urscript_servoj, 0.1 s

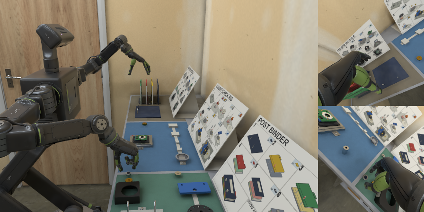R joints 93 94 -100 131 -112 52 -151, 377 -333 42, -1 0 -100, 97 26 -1, 21, tips 15 22 125, 15 71 126, 6 43 74, -10 40 66, -22 39 59. L joints 97 81 -58 113 86 -93 31, 411 383 265, 1 0 -100, -100 0 -1, 96, tips 15 12 123, 21 -106 124, 4 -106 125, -13 -107 122, -28 -104 102. Torso joints 373. Base. Camera 446 -1166 565, 6 95 -32, 100 -6 1
servoj([1.6240, 1.6366, -1.7515, 2.2906, -1.9545, 0.8995, -2.6296]) # right
rq_move(201) # right
set_thumb([0.015, 0.022, 0.125]) # right
set_index([0.015, 0.071, 0.126]) # right
set_middle([0.006, 0.043, 0.074]) # right
set_ring([-0.010, 0.040, 0.066]) # right
set_little([-0.022, 0.039, 0.059]) # right
servoj([1.6845, 1.4123, -1.0138, 1.9727, 1.5023, -1.6205, 0.5354]) # left
rq_move(0) # left
set_thumb([0.015, 0.012, 0.123]) # left
set_index([0.021, -0.106, 0.124]) # left
set_middle([0.004, -0.106, 0.125]) # left
set_ring([-0.013, -0.107, 0.122]) # left
set_little([-0.028, -0.104, 0.102]) # left
set_torso([0.373])
set_base([0.000, 0.000, 0.0000])

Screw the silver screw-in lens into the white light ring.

servoj([1.6205, 1.6342, -1.7536, 2.2918, -1.9641, 0.8968, -2.6227]) # right
rq_move(202) # right
set_index([0.015, 0.070, 0.125]) # right
set_middle([0.006, 0.044, 0.074]) # right
set_ring([-0.010, 0.041, 0.065]) # right
set_little([-0.021, 0.039, 0.059]) # right
set_base([0.000, 0.000, 0.0001])
